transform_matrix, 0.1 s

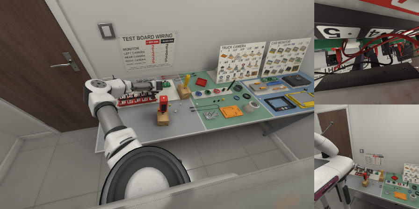R 901 -30 56, 71 40 -58, -48 87 1, 18. Base. Head -11 52. Camera 244 -15 654, 60 -12 -79, -20 -98 0
matrix: -0.513 -0.484 0.709 0.901 -0.279 0.875 0.396 -0.030 -0.812 0.005 -0.584 0.056; gripper: 0.018
base: 0.000 0.000 0.000
head: -0.199 0.912

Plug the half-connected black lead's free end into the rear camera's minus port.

matrix: -0.513 -0.483 0.709 0.885 -0.279 0.875 0.395 -0.039 -0.811 0.005 -0.584 0.082; gripper: 0.019
head: -0.198 0.911
